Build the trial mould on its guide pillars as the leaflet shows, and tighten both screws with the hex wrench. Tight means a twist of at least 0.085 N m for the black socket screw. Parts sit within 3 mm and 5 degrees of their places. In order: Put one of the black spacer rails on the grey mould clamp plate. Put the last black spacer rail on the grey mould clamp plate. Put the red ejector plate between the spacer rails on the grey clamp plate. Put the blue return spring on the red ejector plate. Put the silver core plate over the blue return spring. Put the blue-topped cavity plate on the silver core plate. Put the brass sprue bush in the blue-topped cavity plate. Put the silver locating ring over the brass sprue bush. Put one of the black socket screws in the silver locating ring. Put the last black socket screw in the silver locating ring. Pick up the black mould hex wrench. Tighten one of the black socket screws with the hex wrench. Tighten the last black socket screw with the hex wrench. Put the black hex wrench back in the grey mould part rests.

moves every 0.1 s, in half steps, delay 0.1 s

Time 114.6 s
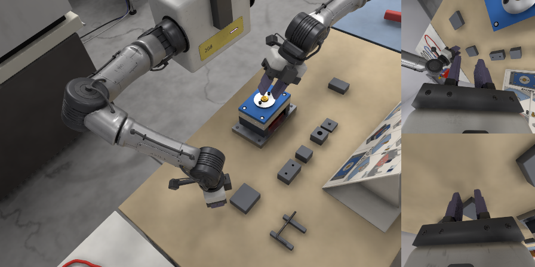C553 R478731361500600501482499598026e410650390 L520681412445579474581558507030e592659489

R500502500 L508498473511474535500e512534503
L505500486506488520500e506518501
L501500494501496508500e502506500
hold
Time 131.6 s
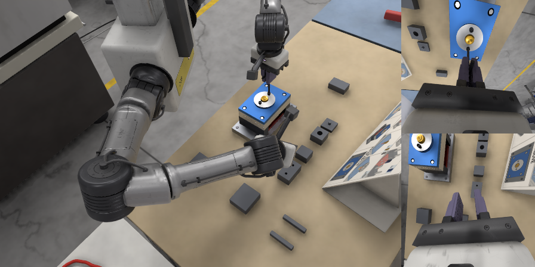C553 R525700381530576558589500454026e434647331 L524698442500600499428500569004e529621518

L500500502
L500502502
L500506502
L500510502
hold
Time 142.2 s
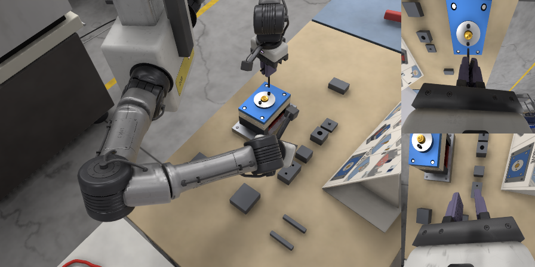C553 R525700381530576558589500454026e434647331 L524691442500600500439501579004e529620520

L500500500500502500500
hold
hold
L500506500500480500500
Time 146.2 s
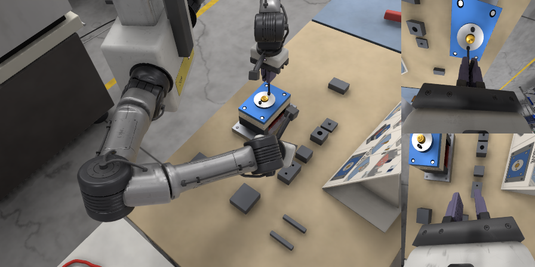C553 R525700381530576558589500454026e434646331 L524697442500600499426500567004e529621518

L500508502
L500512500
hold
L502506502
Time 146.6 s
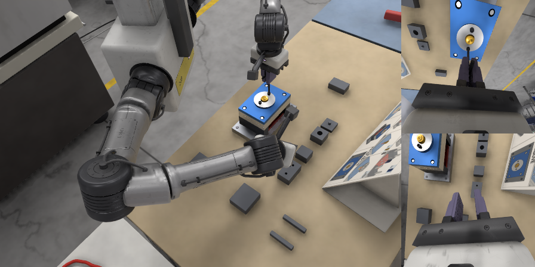C553 R525700381530576558589500454026e434646331 L524698442500600499427501568004e530621518

hold
hold
L502500502
L500494502502494498500
L500494502502460498500e475476492
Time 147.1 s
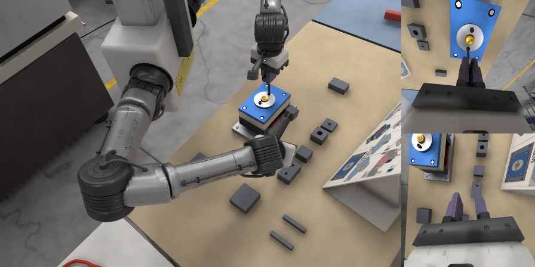C553 R524700381530576558589500454026e434647331 L524698442500600499426501567004e529621518

L502496502502432500500
L502502502502448500500
L500506502502480500500
L500510502
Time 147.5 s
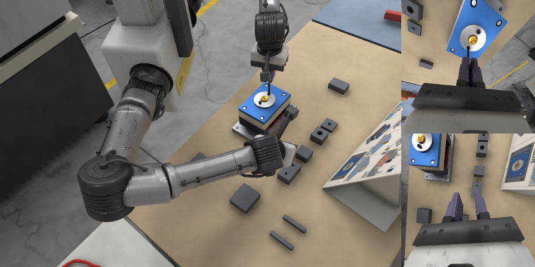C553 R524700381530576558589500454026e434647331 L524697442500600499408500539004e525617517

L500512502
L500512502502500498500
hold
hold
L500506504
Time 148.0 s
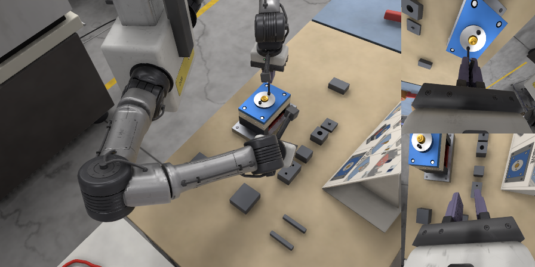C553 R525700381530576558589500454026e434647331 L524697442500600499408500538004e525617516

L502500504
hold
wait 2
L500506502
L500510502
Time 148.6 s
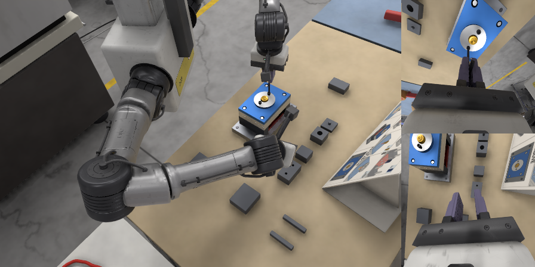C553 R525700381530576558589500454026e434647331 L524697442500600499408500538004e525617517

L500512504
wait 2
L502512504502482500500
L502510504502468500500e483486486
L500504504504476498500e481484488
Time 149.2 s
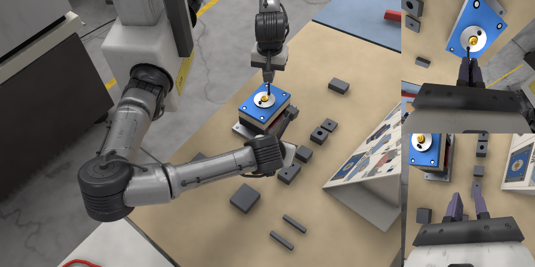C553 R525700381530576558589500454026e434647331 L524697442499600499405500530004e525617517

L500496504
L500488504
L500482502500502500500
L495484494500512500500
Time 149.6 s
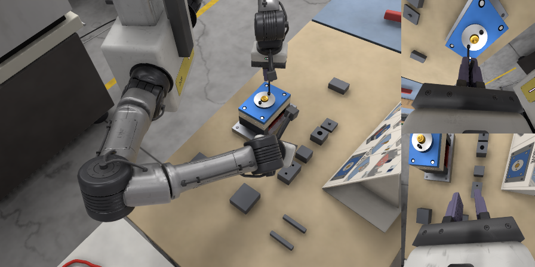C553 R525700381530576558589500454026e434647331 L524695442500600500403500524004e522614516

L489488487500528500500
L480488476500556500500
L471484468498578500500e519522484
L471486466498582500500e516522480
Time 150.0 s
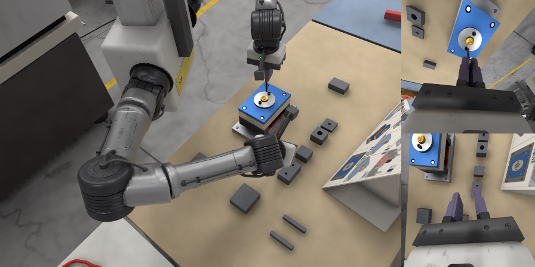C553 R525700381530576558589500454026e434647331 L520692438500600499419501558004e525617514

L473490472500572500500
L482496482500548500500
L491500491500524500500
L498502496500508500500
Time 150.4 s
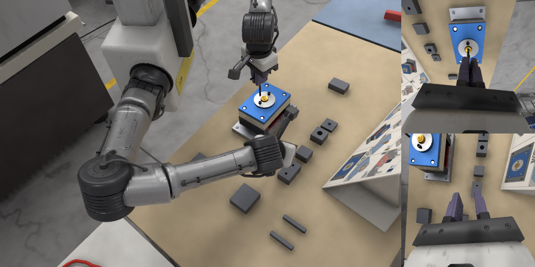C553 R524700381530576558589500454026e434647331 L516691434500600499445501584004e527620511

hold
hold
hold
L502506500500482502500
L502514500500462502500
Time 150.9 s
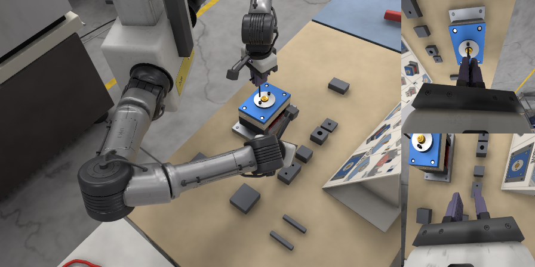C553 R525700381530576558589500454026e434647331 L516691433500600499447501585004e527621511

L500518500500454500500
L500518500502458500500
L500516500500474500500
L500514500
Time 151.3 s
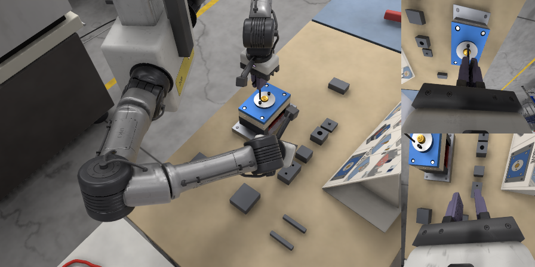C553 R524700381530576558589500454026e434647331 L516694433500600500424500565004e526619509

hold
hold
hold
L500502500
L500506500
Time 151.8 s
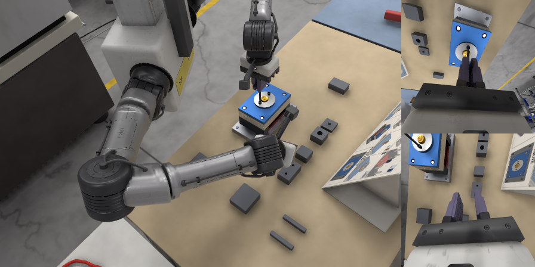C553 R525700381530576558589500454026e434647331 L516696433500600499422500562004e526619509

L500508500
L500508500e495496494
L500508500e495496494
L500508500e498500496
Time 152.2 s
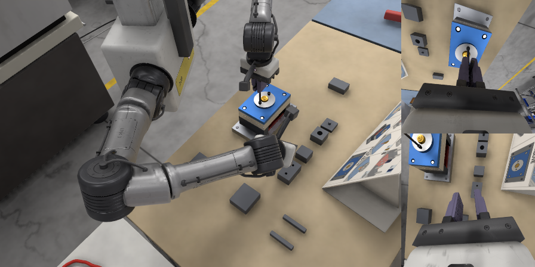C553 R525700381530576558589500454026e434646331 L516698433500600499422500562004e525619508

Le500502498
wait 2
L500500502
L500494502
hold
